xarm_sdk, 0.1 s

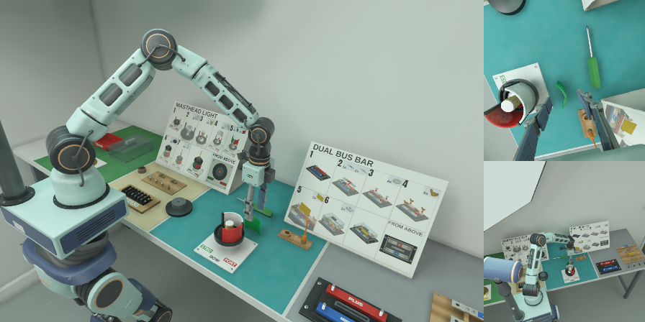R 348 -412 89, 0 0 -100, 100 -8 0, 62. Base. Camera -367 -749 712, 76 42 -49, 51 -86 4
arm.set_servo_cartesian([348.4, -411.8, 89.0, -179.8, 0.3, 85.6])
arm.set_gripper_position(380)
base.move(0.0, 0.0, 0.0)

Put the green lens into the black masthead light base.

arm.set_servo_cartesian([348.3, -412.0, 86.1, -179.8, 0.3, 85.6])
base.move(0.1, 0.1, 0.0)
